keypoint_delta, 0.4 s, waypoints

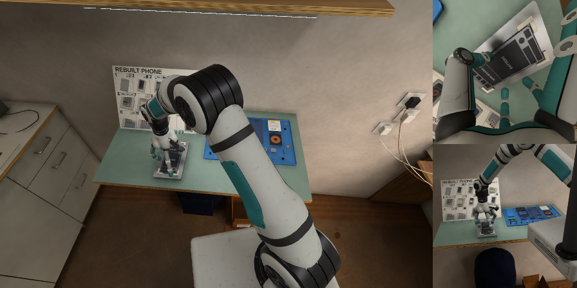R -205 763 532, 3 100 0, -100 3 9, 75, tips 0 -46 147, 113 -37 129, 27 37 147, -27 37 147, -113 -37 129. Base. Camera 817, 0 80 61, 100 0 0

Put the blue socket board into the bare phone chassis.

R500494501504500499496501500t500500500i500500500m500500500r500500500l500500500 B500500500
